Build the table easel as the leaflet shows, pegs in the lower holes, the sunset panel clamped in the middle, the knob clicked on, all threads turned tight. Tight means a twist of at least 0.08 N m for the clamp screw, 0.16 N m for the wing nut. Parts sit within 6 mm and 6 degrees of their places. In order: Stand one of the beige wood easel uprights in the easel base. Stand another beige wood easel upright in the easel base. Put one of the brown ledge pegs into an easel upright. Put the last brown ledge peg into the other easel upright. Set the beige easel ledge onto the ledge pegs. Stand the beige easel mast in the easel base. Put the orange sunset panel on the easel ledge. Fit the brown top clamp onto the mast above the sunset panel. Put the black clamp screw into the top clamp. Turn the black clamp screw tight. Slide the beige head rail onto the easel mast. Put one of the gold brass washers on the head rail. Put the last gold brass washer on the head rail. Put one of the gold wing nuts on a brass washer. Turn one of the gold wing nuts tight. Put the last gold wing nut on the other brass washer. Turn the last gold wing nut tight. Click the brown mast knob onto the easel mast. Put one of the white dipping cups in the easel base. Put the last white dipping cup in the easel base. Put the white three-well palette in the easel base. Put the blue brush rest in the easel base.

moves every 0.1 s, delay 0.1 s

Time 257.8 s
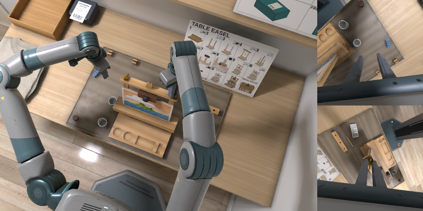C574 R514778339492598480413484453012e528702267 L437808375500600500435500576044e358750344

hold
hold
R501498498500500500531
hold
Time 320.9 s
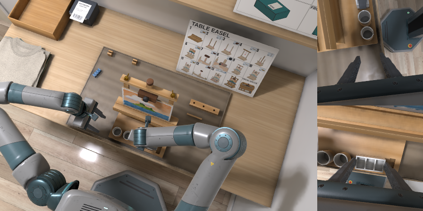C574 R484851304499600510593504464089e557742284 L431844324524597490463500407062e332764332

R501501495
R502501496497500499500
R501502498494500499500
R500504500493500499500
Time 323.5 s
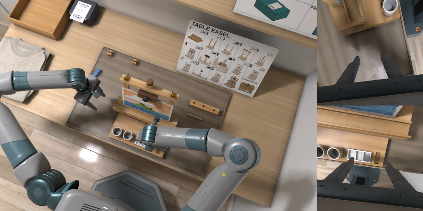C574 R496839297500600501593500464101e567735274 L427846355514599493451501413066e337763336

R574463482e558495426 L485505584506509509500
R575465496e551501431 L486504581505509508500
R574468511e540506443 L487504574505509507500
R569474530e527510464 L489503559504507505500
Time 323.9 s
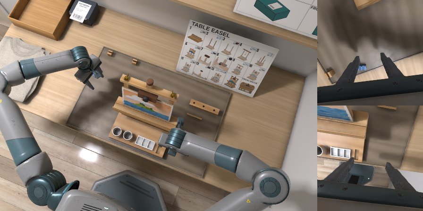C574 R519827293500600501593501464101e586733251 L422848382505600497442500418066e346762342

R563480546e515512485 L492502543504505504500
R554491559e503515509 L496500525
R546500568e495517525 L498500512502502501500
R537510570500500499500e489519537
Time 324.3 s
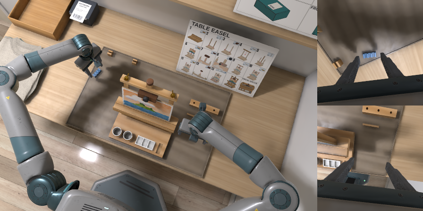C574 R539821307499600500593501464101e593736242 L420849395501600499438500422066e353762345

R530516566e486520540
R521518553
R514515538
R508510522
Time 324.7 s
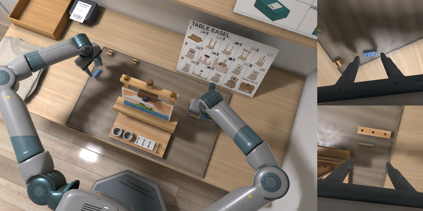C574 R548826327499600499593500464101e589742253 L420849396500600500437500422066e353762346

hold
hold
hold
hold
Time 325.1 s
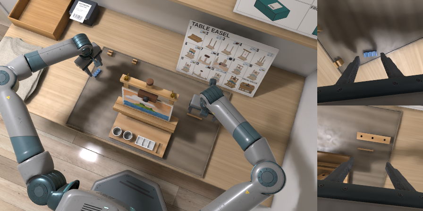C574 R549828331500600500593500464101e588744257 L420849396501600500437500422066e353762345

R500499500500500500500
hold
R500499499
L501500498
L501504498
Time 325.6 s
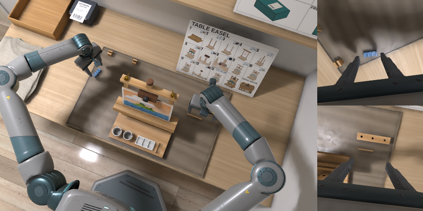C574 R549828332500600500593500464101e588744257 L420849396501600500437500422066e353762345

L501510498
L501517498
L501521498
L501522498
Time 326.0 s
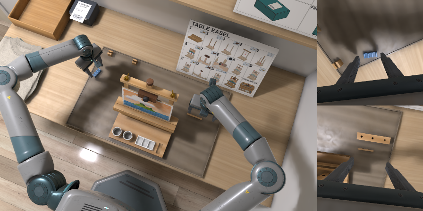C574 R549828331500600500593500464101e588744257 L420852396501600500437500422066e353764346

L500518499
L500512499
L500507499
hold
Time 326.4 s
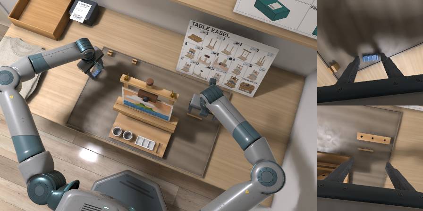C574 R549828331500600500593500464101e588744257 L420859396500600500437500422066e354767347

hold
hold
L500499499500500501460
L500499499500500501460
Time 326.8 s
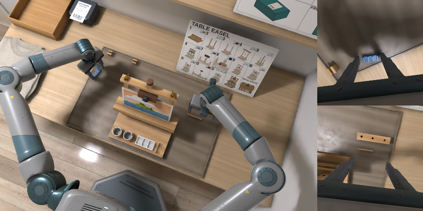C574 R549828331500600500593500464101e588744257 L420860396501600500437500422066e354767347

L500499498500500500460
L500499498500500500490
L500499498500500500490
L500499499500500500490
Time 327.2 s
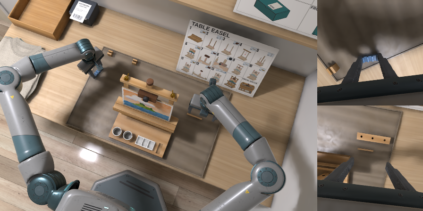C574 R549828331500600500593500464101e588744257 L420860396500600500437500422049e354767347

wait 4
L501494498
L501488495
L503478487
L505468475e493484494
L509460459500499500500e489479491
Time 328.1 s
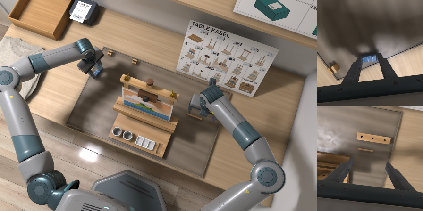C574 R549828332500600500593500464101e588744257 L420857395500600500437500422049e353766346

L511456445500498500500e488476489
L512454434e487478488
L512454429499497500500e487477487
L512455426499497500500e491477488
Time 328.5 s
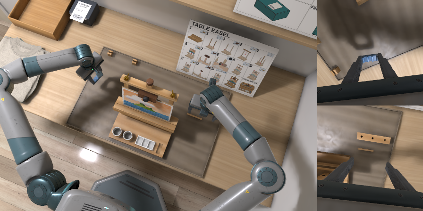C574 R549828331500600500593500464101e588744257 L423844380501600501438501421049e348759342

L513456424499496501500
L515459422499496501500
L517463422499495501500
L524470422498495500500e519471500
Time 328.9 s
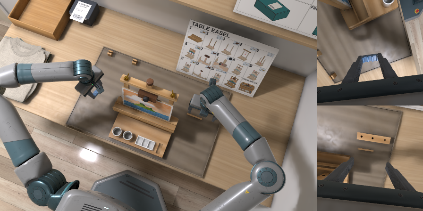C574 R549828331500600500593500464101e588744257 L428830357500600501442501419049e345752338

L531478423498494500500e532468505
L541489427498493500500e550466510
L549499432499493500500e566469515
L558510439499493500500e582474518
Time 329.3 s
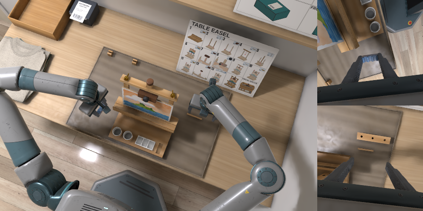C574 R549828331500600500593500464101e588744257 L437822333500600501447501415049e353742339

L564519445499493500500e594481519
L569526452498493499500e602489515
L571530457499494499500
L572533462499494499500
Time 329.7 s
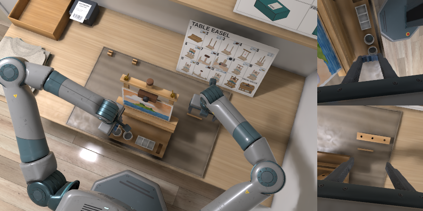C574 R549828331500600500593500464101e588744257 L456827316499600501454500411049e381733344

L571534465499495499500
L567533469499496498500e588517498
L561530473500496498500
L553526478
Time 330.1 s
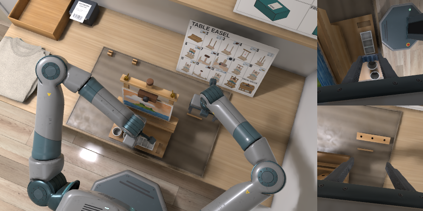C574 R549828331500600500593500464101e588744257 L478837305499600500459500409049e413735346

L546523482500497499500
L539520485
L533517487500498499500
L526513490500498499500
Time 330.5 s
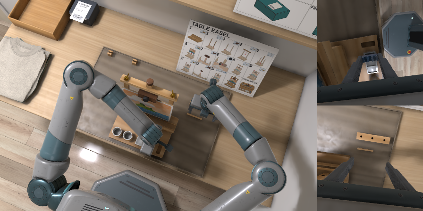C574 R550828331500600500593500464101e588744257 L494845299499600500462500407049e432741343

L518509493
L510505496
hold
hold
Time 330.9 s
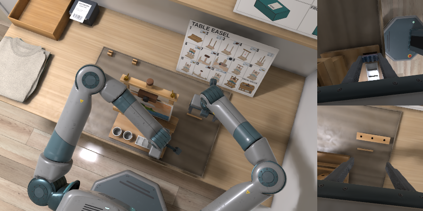C574 R550828331500600500593500464101e588744257 L501849297500600500464500407049e440744341

L499499499
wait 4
L498499500
hold
hold
L498500500500500497500
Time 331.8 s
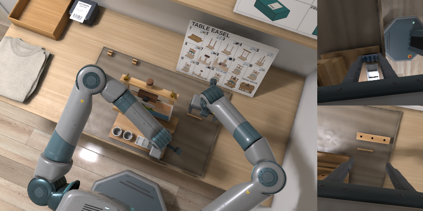C574 R550828331500600500593500464101e588744257 L501849296500600500464500407049e440744341

L498501500501500495500e493498502
L498503500501500492500
L498503500502500491500
L498502500501500491500
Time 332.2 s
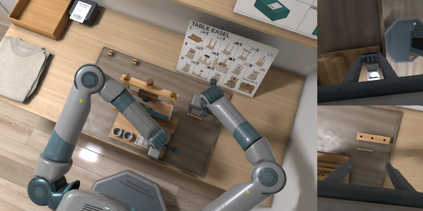C574 R550828331500600500593500464101e588744257 L501850297504600501464502407049e439744342

L499502500501500492500
L499503500501500494500
L499504499
L499504499
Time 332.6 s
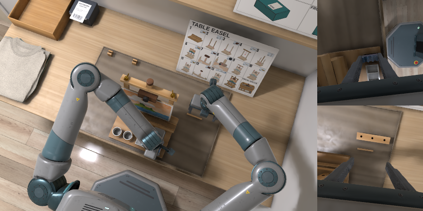C574 R549828331500600500593500464101e588744257 L501851297513599502464507407049e435744343

L498503499
L497502498
L496501498500500501500
L496501498499500505500
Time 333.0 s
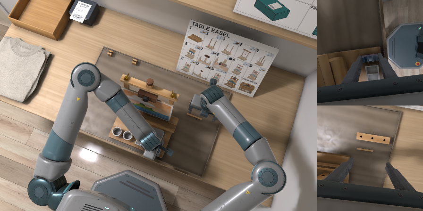C574 R550828331500600500593500464101e588744257 L501852297514599502464507407049e435745344

L497503499498500509500
L499504500498500511500
L500505500498500511500
L500504500
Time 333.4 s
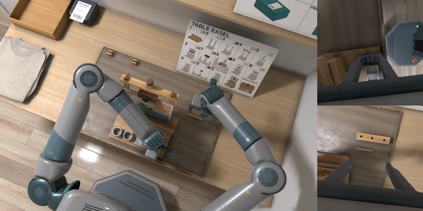C574 R550828331500600500593500464101e588744257 L501853296507600501464503407049e438745343

L499503500500500504500
L498501500500500502500
hold
hold
